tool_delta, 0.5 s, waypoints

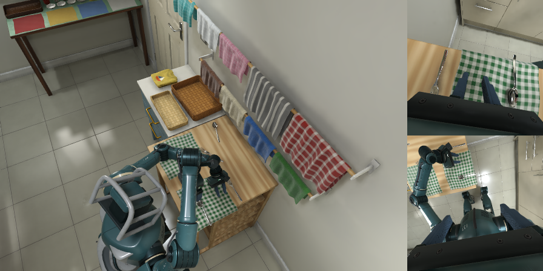R -15 988 475, 0 100 0, 48 0 -88, 110. L 149 1446 653, 26 85 -46, -88 1 -47, 31. Base. Camera 1510, 3 81 59, 100 -3 0

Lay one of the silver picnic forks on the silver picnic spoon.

R500500500500500500500 L489403495501486499500 B500500500
